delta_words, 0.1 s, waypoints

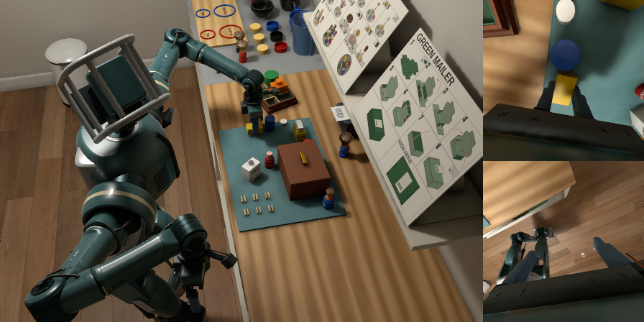R -144 1123 665, 0 100 0, -4 0 -100, 110. L -4 1352 1449, 0 100 0, 15 0 -99, 32. Base. Camera 2242, -3 73 69, 100 4 0

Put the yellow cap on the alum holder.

R right 0 L right 1 up 18 tipaway 1 close 32 B500501500
